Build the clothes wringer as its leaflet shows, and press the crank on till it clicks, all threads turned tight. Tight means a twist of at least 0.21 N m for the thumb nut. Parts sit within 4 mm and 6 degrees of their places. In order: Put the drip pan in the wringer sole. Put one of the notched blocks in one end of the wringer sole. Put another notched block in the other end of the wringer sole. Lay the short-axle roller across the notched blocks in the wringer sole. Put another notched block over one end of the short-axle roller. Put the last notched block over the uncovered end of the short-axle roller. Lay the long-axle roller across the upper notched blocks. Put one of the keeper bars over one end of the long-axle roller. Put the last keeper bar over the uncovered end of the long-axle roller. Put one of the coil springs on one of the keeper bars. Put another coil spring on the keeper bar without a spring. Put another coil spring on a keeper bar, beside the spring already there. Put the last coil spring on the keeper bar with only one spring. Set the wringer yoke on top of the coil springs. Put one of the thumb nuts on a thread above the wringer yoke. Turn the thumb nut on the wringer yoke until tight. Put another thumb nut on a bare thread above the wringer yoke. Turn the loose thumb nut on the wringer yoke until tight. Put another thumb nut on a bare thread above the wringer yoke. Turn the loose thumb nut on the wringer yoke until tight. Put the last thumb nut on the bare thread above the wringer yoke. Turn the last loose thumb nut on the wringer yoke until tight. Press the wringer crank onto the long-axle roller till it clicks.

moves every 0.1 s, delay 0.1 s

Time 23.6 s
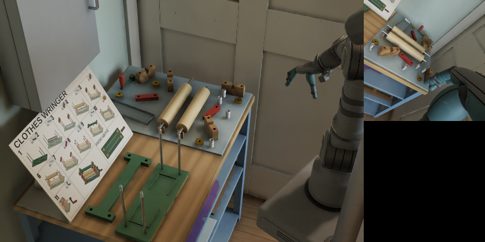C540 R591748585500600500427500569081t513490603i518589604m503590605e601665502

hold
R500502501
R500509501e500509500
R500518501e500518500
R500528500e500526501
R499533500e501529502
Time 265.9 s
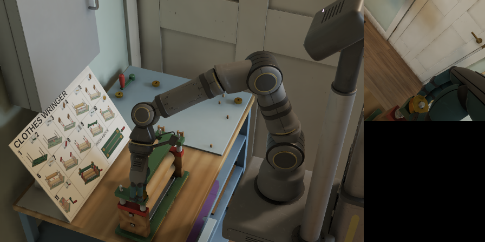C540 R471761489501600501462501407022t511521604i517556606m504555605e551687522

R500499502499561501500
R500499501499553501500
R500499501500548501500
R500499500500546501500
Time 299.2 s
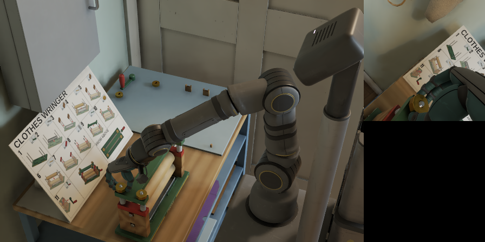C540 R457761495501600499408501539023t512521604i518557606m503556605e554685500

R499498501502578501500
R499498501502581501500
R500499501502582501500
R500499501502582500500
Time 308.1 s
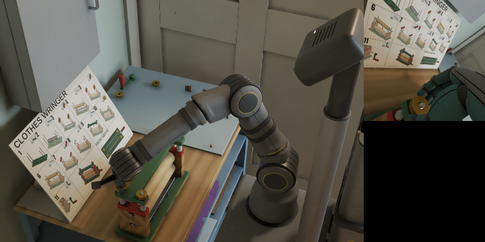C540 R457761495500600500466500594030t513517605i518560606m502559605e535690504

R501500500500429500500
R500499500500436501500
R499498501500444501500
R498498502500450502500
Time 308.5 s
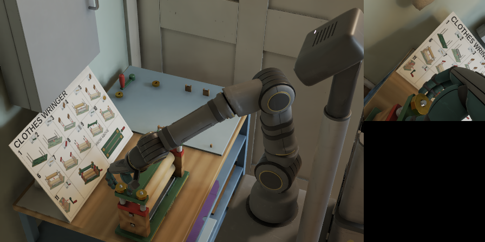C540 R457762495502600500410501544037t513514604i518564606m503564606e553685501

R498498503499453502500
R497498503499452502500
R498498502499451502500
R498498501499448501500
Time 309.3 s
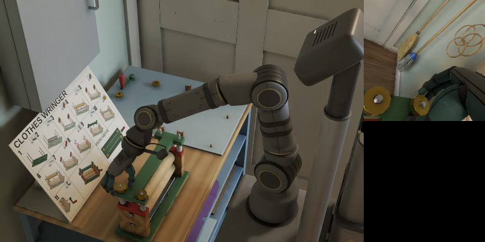C540 R457761495501600501421501439037t513515604i518564606m503564606e548686506

R500500502499420500500
R501500502499419500500
R501500502499419499500
R501500503500422499500
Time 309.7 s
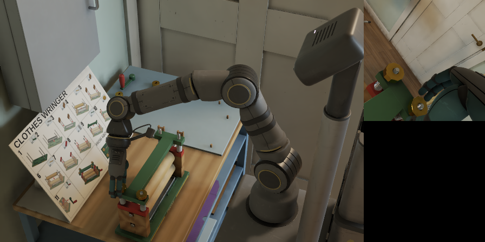C540 R457761495499600500492500400037t513515604i518564606m503564606e532694516

R500500503500442499500
R500501502500465499500
hold
R501500501
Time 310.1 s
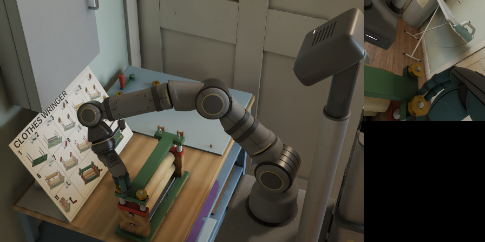C540 R457761495500600499556499417037t513515604i518564606m503564606e517705518

hold
hold
Rt500503500i500497500m500497500
Rt500506500i500494500m500494500
R500499500500501500500
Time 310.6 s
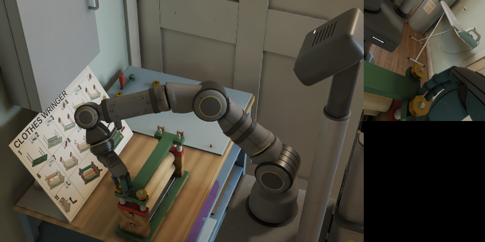C540 R457761495501600499560499420036t513515605i518564606m503563606e516706518

R500499500500502500500t500505500i500494500m500494500
Rt500499500i500494500m500494500
R500499501500503500500i500496500m500494500
R500499501500509500500t500501500m500499500
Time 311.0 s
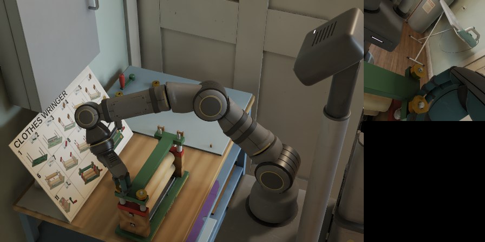C540 R457761495501600499559499419025t513519605i518557606m503556606e516706518

R500500501500518500500t500511498i500494498m500498499
R500500501500534500500t501519495i499489496m500496497
R500499501500549500500t502524493i499485495m500493497
R500499501500562500500
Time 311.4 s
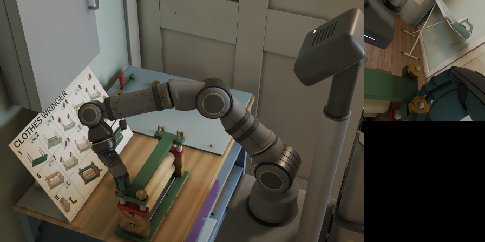C540 R457761495501600499546499411023t512520604i518556606m503555605e519703519

R500499500500570500500i499485495
R500499500500574501500t504522493
R500499501500576501500
R500499501500576501500
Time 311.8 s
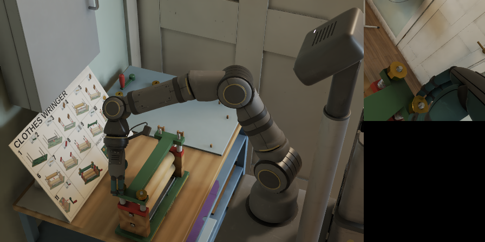C540 R457761495500600500480500402022t511520605i518555605m503554605e534692516

R500499502500575500500
R500499502500568501500
R500499502500561501500
R500499501500554501500
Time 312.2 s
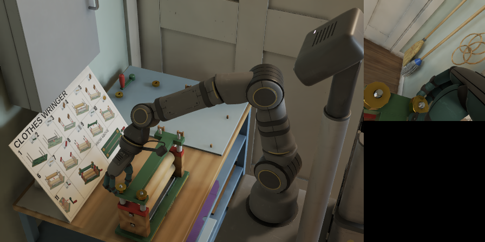C540 R457761495501600500416501445021t511521604i518556605m503555605e549686505

R500499501500550501500
R500499500500547501500
R500499500500546501500
R500499500501549500500
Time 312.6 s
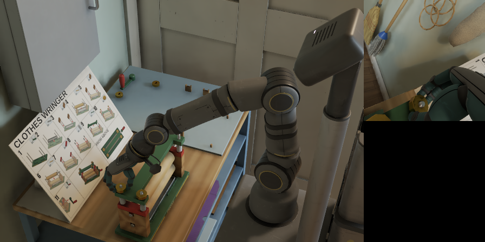C540 R457761495501600500400500498021t512522604i518557606m503555605e555685501

R500499501501554500500
R499499501502561501500t505520494i499483495m501492497
R499499502502567501500
R499499501502572502500
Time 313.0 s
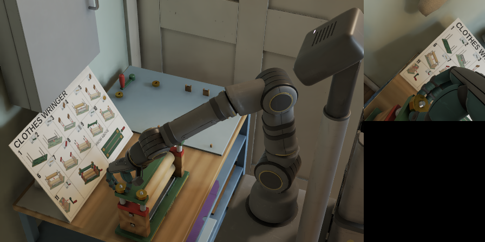C540 R457761495501600499413502550021t512522604i518557606m503555605e552685501

R499498501502575501500
R499499501502574500500
R500499501502564499500
R501499501502550499500e455525498
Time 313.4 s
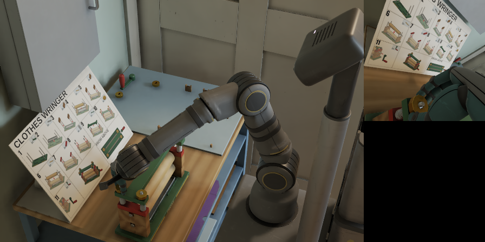C540 R457761495499600499471501596022t511521604i518556606m504555605e535690504

R501499501502532499500t508522493
hold
hold
Rt511522493
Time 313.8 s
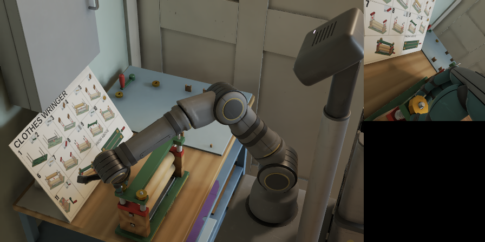C540 R457761496500600501514499599021t509521604i519555606m504555605e524696504

hold
hold
R500499501500516500500
R500499501500529500500t512523492
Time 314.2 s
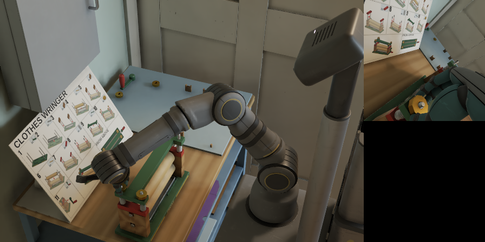C540 R457761496500600501516499599021t509521604i519555606m504555605e524697504

R500499501500530500500
hold
Rt513523492
hold
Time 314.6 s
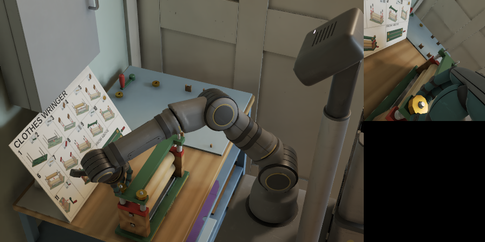C540 R457761495501600501540499592021t509521604i519555606m504555605e519700503

hold
Rt514522492i498484494
R499500501500504500500
R499500501500517500500
R499500501500529500500
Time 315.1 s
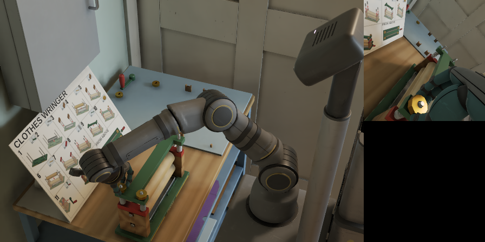C540 R457761495501600501542499591021t509521604i519555606m504554605e518701502

R499499501500529500500e486514494
hold
Rt503520494
Rt498516495m500491497
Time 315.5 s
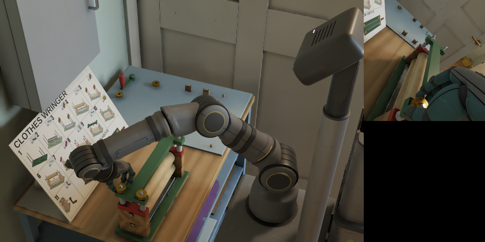C540 R457761496501600501564499577017t523525603i519553605m503555605e514705501

Rt490512496i498488496m500493497
hold
R502499497t493510496i499489496
Rt493505499i499494498m501497499
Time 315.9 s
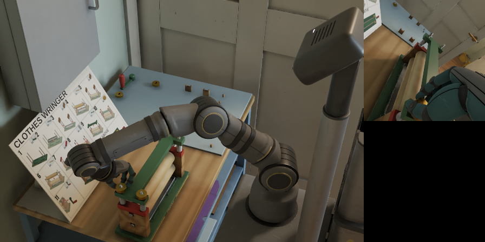C540 R456761497501600501566499575010t524531602i518552605m502555605e514705501

Rt492493502i500504500m501504500
Rt492485502i500511500m501509500
Rt491484502i499512500m501509500
Rt489486501i499510500
Rt492494500i500504500m500502500
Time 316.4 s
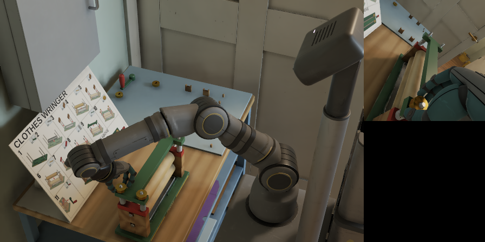C540 R457761495501600501566499575030t519519604i518561605m503562605e514705501

Rt496499500
Rt499502500i500499500
hold
Rt501501500
hold
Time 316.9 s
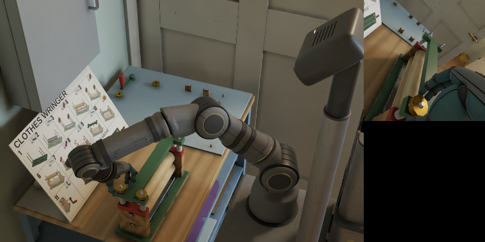C540 R457761495501600501566499575037t513514604i518565605m503564605e514705501

hold
R500500501500492501500e507494496
R500500501500481501500
R500499501499462501500
R500499501499445500500
R500499501500432500500
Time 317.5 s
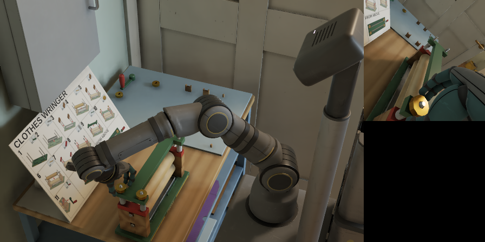C540 R457761495500600501554499584037t513514604i518565605m503564605e517702500

R500499501501426500500
R500499500501424500500
R501499500501428500500
R501499500501446500500
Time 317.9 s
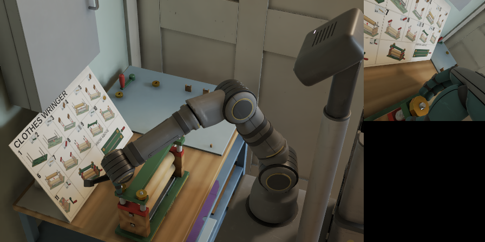C540 R456761496500600500484500599037t513514604i518565605m503564605e532692501

hold
hold
R500499501
hold
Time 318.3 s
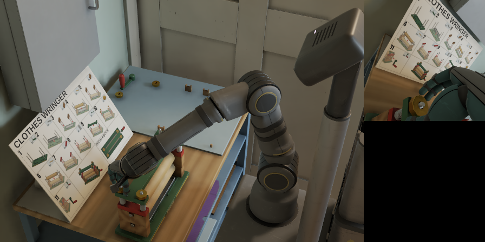C540 R457761495500600501441499581037t513514604i518565605m503564605e543687502

hold
Rt500502500i500498500m500497500
R499500501t500505500i500496500m500495500
R499500501500501500500i500496500m500495500
